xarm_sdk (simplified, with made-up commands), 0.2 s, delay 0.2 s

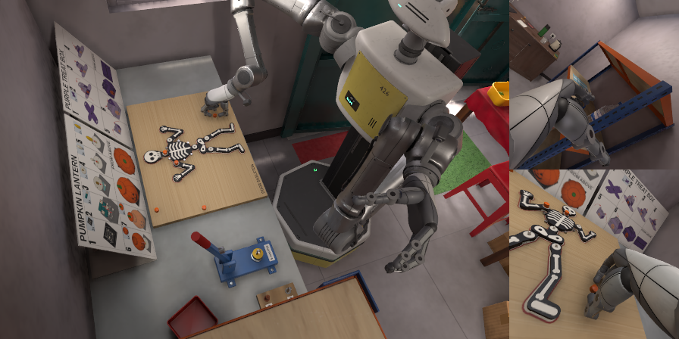R 470 -372 23, 4 -2 -100, 90 -44 5, 12, tips 16 31 122, 18 72 124, 6 47 80, -11 44 71. L 555 378 575, 99 -14 -3, -14 -99 7, 104, tips 9 10 133, 25 -112 135, 7 -113 135, -11 -113 131. Base. Camera 899 434 1108, -34 -40 -85, -85 51 11
right.set_servo_cartesian([470.4, -371.8, 23.2, 177.4, 0.3, 63.8])
right.set_gripper_position(99)
right.move_thumb(16.5, 30.9, 121.7)
right.move_index(17.7, 71.5, 123.5)
right.move_middle(6.3, 46.8, 79.6)
right.move_ring(-10.6, 43.5, 71.4)
left.set_servo_cartesian([554.5, 377.7, 575.1, 108.7, -85.5, 63.3])
left.set_gripper_position(850)
left.move_thumb(8.8, 9.9, 133.1)
left.move_index(24.9, -112.5, 134.8)
left.move_middle(6.5, -112.5, 135.3)
left.move_ring(-11.4, -113.2, 131.3)
base.move(0.0, 0.0, 0.0)

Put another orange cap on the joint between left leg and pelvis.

right.set_servo_cartesian([470.7, -372.2, 19.9, 177.4, 0.3, 63.8])
right.set_gripper_position(60)
right.move_thumb(17.5, 34.8, 122.5)
right.move_index(18.7, 67.5, 124.3)
right.move_middle(6.2, 47.0, 79.9)
right.move_ring(-10.6, 43.9, 71.4)
left.set_servo_cartesian([555.0, 377.7, 574.8, 108.1, -85.4, 64.0])
base.move(-0.1, 0.0, 0.0)
